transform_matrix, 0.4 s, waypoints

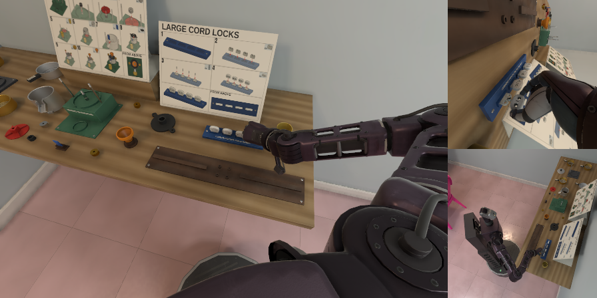R 465 -282 55, 61 -47 -64, 60 80 -1, 20, tips 13 16 105, 13 60 105, 6 36 57, -8 35 51, -18 34 46. Base. Head -22 54. Camera 117 -30 551, 54 -22 -81, -38 -93 0
matrix: -0.513 0.600 0.613 0.465 0.379 0.800 -0.466 -0.282 -0.770 -0.007 -0.638 0.055; gripper: 0.020; thumb: 0.013 0.016 0.105; index: 0.013 0.060 0.105; middle: 0.006 0.036 0.057; ring: -0.008 0.035 0.051; little: -0.018 0.034 0.046
base: 0.000 0.000 0.000
head: -0.389 0.951

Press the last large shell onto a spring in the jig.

gripper: 0.005; thumb: 0.014 0.020 0.104; index: 0.013 0.055 0.104; middle: 0.006 0.036 0.058; ring: -0.008 0.034 0.051
